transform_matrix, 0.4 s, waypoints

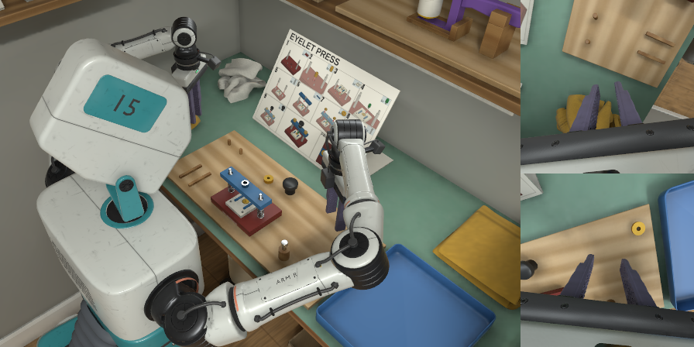R 506 -164 82, 0 1 -100, -42 -91 -1, 49. L 453 343 126, 0 0 -100, -87 -50 0, 28. Base. Camera -177 -689 1031, 47 55 -69, 76 -65 -1
right matrix: 0.908 -0.418 -0.002 0.506 -0.418 -0.908 0.007 -0.164 -0.005 -0.006 -1.000 0.082; gripper: 0.049
left matrix: 0.496 -0.868 0.002 0.453 -0.868 -0.496 -0.001 0.343 0.001 -0.001 -1.000 0.126; gripper: 0.028
base: 0.000 0.000 0.000

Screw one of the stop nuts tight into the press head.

right matrix: 1.000 -0.003 -0.003 0.544 -0.003 -1.000 0.004 -0.240 -0.003 -0.004 -1.000 0.050
left matrix: 0.496 -0.868 0.001 0.454 -0.868 -0.496 0.000 0.343 0.001 -0.001 -1.000 0.126
